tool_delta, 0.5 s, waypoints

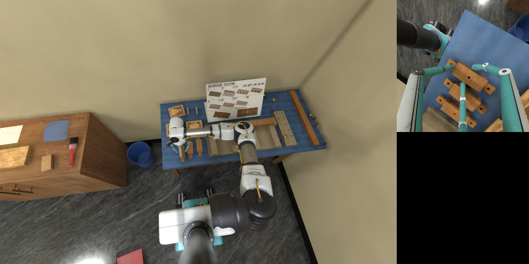R -117 1126 372, 3 97 -24, -13 24 96, 53, tips 0 -33 200, 29 16 199, -28 16 199. Base. Camera 1156, 0 90 43, 100 0 0

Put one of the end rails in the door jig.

R501500511500500500497t500503500i498499500m502499500 B500500500
